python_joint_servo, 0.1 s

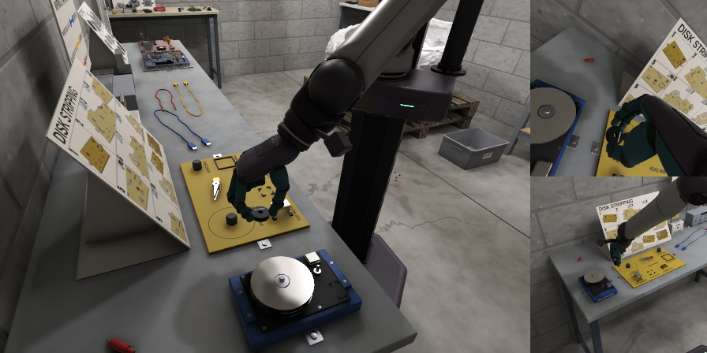R joints -32 51 -43 98 5 18 55, 603 -72 95, 0 0 -100, 62 -78 0, 26, tips 15 23 124, 24 64 125, 6 64 125, -10 43 55, -22 41 51. Torso joints 758. Base. Camera 966 131 451, -73 -39 -56, -48 88 2
arm.servo_j([-0.558, 0.897, -0.758, 1.716, 0.087, 0.313, 0.957])
arm.gripper.move(0.026)
arm.move_thumb(0.015, 0.023, 0.124)
arm.move_index(0.024, 0.064, 0.125)
arm.move_middle(0.006, 0.064, 0.125)
arm.move_ring(-0.010, 0.043, 0.055)
arm.move_little(-0.022, 0.041, 0.051)
torso.move(0.758)
base.move(0.000, 0.000, 0.000)

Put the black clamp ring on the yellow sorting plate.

arm.servo_j([-0.530, 0.852, -0.802, 1.853, 0.095, 0.255, 0.964])
arm.gripper.move(0.010)
arm.move_thumb(0.015, 0.032, 0.122)
arm.move_index(0.023, 0.060, 0.124)
arm.move_middle(0.006, 0.060, 0.123)
arm.move_ring(-0.010, 0.044, 0.055)
arm.move_little(-0.021, 0.041, 0.051)
